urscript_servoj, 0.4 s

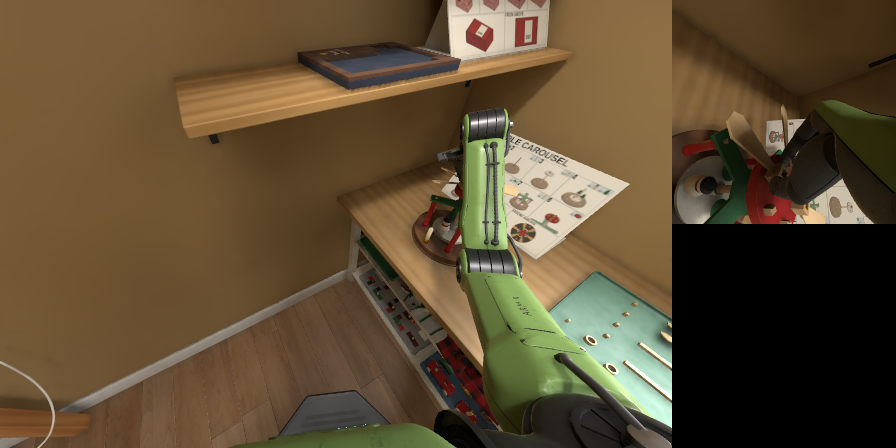R joints 51 26 83 -100 -15, 626 -425 252, -13 -40 -91, 98 -16 -7, 6, tips 15 31 124, 16 60 125, 6 44 69, -10 41 61. Torso joints 668. Base. Camera 129 -8 642, 68 -6 -73, -9 -100 0
servoj([0.8939, 0.4471, 1.4507, -1.7447, -0.2621])
rq_move(238)
set_thumb([0.015, 0.031, 0.124])
set_index([0.016, 0.060, 0.125])
set_middle([0.006, 0.044, 0.069])
set_ring([-0.010, 0.041, 0.061])
set_torso([0.668])
set_base([0.000, 0.000, 0.0000])

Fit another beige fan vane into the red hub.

servoj([0.8951, 0.4473, 1.4374, -1.7368, -0.2406])
rq_move(255)
set_thumb([0.017, 0.036, 0.123])
set_index([0.017, 0.056, 0.125])
set_middle([0.006, 0.044, 0.068])
set_base([0.000, 0.000, -0.0003])
